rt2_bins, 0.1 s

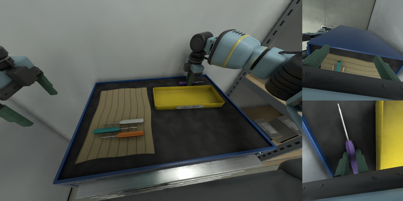R 638 -284 12, 0 0 -100, -100 1 0, 18. L 433 288 131, 1 0 -100, 100 -2 1, 110. Base. Camera 194 -10 353, 69 -9 -72, -13 -99 0

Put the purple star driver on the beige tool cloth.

0 128 128 133 128 128 128 255 128 128 128 128 128 128 0 128 128 128
